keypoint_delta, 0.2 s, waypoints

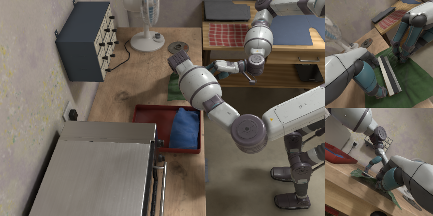R 180 997 1100, -72 69 2, -69 -72 2, 0, tips 20 51 154, 32 63 155, 6 62 154. L 69 1010 1100, 0 100 -1, -6 -1 -100, 87, tips 21 -4 153, 30 -111 154, 6 -111 155. Base. Camera 1855, -3 74 67, 100 4 0

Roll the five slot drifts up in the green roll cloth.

R498498500503503500503503500t503526490i497484493m500494497 L507501499503500496502499505t500500501i501499500m500500500 B500500500
